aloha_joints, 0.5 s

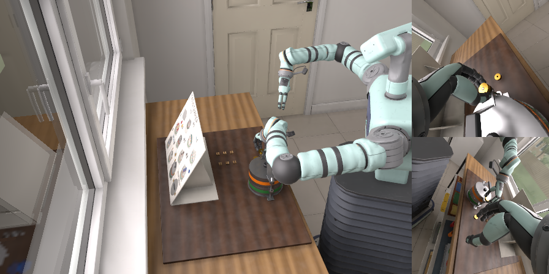R joints 54 77 -39 111 136 -81 -20, 429 -225 1015, 1 0 -100, 8 100 0, 48, tips 13 9 105, 20 69 106, 5 69 105. L joints 82 48 -80 111 72 -61 63, 474 21 928, 0 1 -100, -71 71 1, 19, tips 14 -24 104, 20 -56 105, 5 -55 105. Torso joints 256. Base. Camera 279 1259 1954, 26 -75 -61, -95 -30 -4
[1.435, 0.833, -1.401, 1.931, 1.263, -1.059, 1.094, 0.24, 0.014, -0.024, 0.104, 0.020, -0.056, 0.105, 0.005, -0.055, 0.105, 0.940, 1.344, -0.674, 1.945, 2.376, -1.421, -0.357, 0.59, 0.013, 0.009, 0.105, 0.020, 0.069, 0.106, 0.005, 0.069, 0.105, 0.256, 0.000, 0.000, 0.000]

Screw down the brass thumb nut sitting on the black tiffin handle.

[1.381, 0.724, -1.258, 1.504, 2.280, -1.228, -0.607, 0.05, 0.014, -0.030, 0.103, 0.019, -0.051, 0.104, 0.005, -0.052, 0.103, 0.941, 1.343, -0.675, 1.944, 2.375, -1.422, -0.356, 0.59, 0.013, 0.009, 0.105, 0.020, 0.069, 0.106, 0.005, 0.070, 0.106, 0.256, 0.000, 0.000, 0.001]
